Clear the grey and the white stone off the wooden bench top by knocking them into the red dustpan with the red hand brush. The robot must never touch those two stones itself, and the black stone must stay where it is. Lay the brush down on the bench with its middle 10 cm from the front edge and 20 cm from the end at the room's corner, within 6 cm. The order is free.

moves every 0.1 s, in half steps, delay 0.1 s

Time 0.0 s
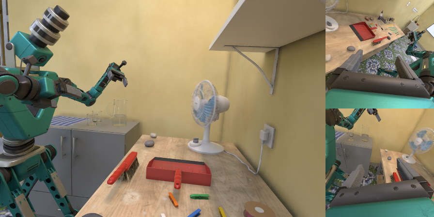C508 R418517413527527593590459486094e366563348 L433500537535543417422464449094e368535582

hold
Le508506497
Le519514492
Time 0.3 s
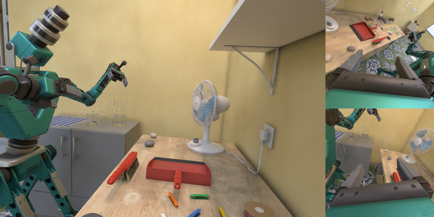C508 R418517413527527593590459486094e366563348 L433500537535543417422464449094e369535581

Le529522487
Le534522484
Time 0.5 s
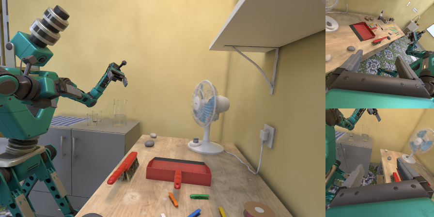C508 R418517413527527593590459486094e366563348 L433500537535543417422464449094e372537580

Le532520484
Le534520482
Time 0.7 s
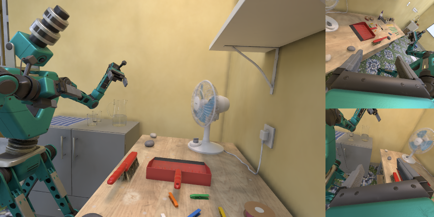C508 R418517413527527593590459486094e366563348 L433500537535543417422464449094e376540578

Le538518479
Le540520477
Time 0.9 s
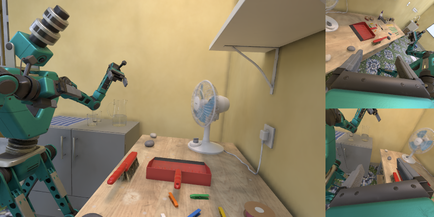C508 R418517413527527593590459486094e365563348 L433500537535543417422464449094e380542576

Le542516477
L505506489500496504466
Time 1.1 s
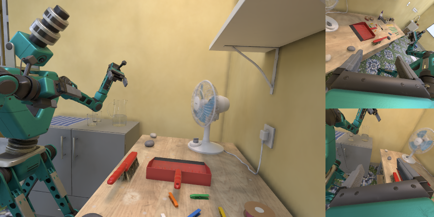C508 R418517413527527593590459486094e366564348 L433500537535543417422464449094e385544573

L512516466499486512500e486506502
L518528444501478522500e467502512
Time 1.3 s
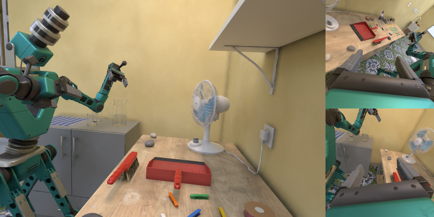C508 R418517413527527593590459486094e366563348 L434501534537544418426461445091e384544573

L523536425499470528500e473498511
L529542416499466530500e485492510
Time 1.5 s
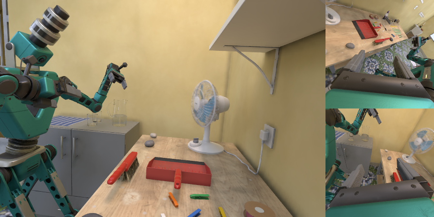C508 R418517413527527593590459486094e366563348 L437505526541548423438453437073e381544575

L528542414500466532500
L526542414500466532500
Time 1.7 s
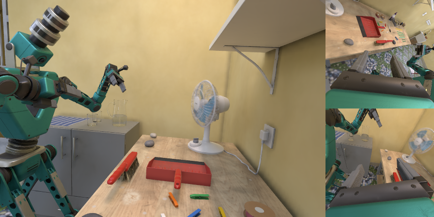C508 R418517413527527593590459486094e366564348 L440510516544554428453446430060e380541576

L525540419499468530500e510446519
L523536423499470528500e526442513
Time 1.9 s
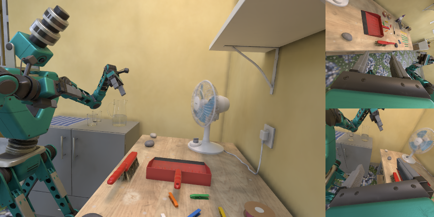C508 R418517413527527593590459486094e366563348 L443515507546560434468442425060e381535579

L522534431499470526500e544460499
L521534435499472524500e571498472
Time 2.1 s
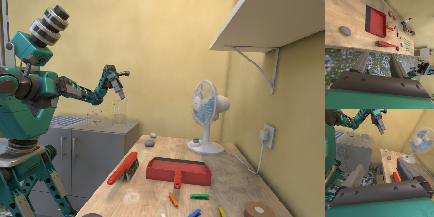C508 R418517413527527593590459486094e365563348 L445519499547564439483439422060e385530579

L522534431497472527500e593518447
L525538421497468529500e603518430
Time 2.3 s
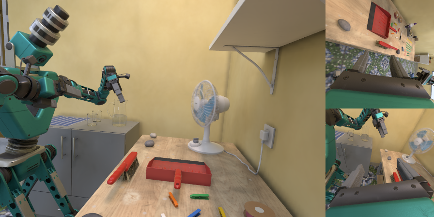C508 R418517413527527593590459486094e365563348 L448523492546568444498437422060e396532573

L524540415499466530500e604514411
L522542413500464532500
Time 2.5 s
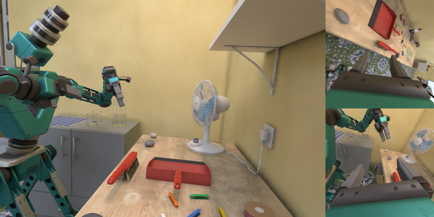C508 R418517413527527593590459486094e366563348 L451527482545574449515438423060e408534564

L522544413500464534500
L522542413500466534500
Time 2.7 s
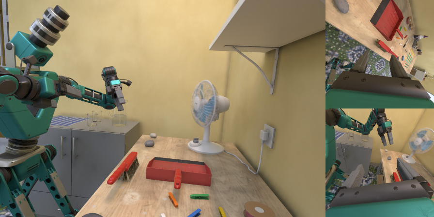C508 R418517413527527593590459486094e366563348 L453532472541579455533441426060e417535553

L522542411500466532500
L522544411500464532500e546496408
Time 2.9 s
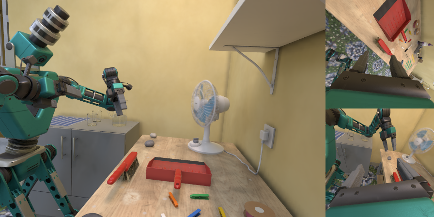C508 R418517413527527593590459486094e366563348 L456537462536584461550447432060e424536541

L522542413500464532500e537488417
L522542413500464532500e530486412
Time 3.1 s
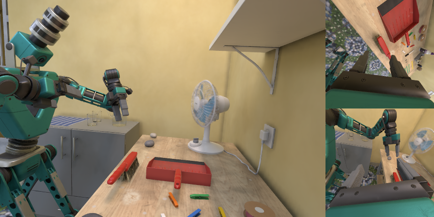C508 R418517413527527593590459486094e366563348 L459542453531589466565454440060e428534531

L522542413498464532500e520498409
L522542411498464532500
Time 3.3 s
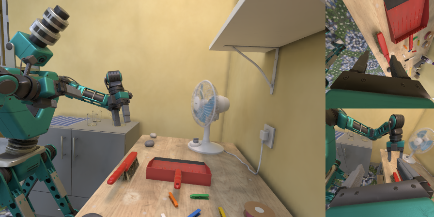C508 R418517413527527593590459486094e366563348 L461547443524592469578463450060e431533521

L522542411498466534500
L522540411498466532500
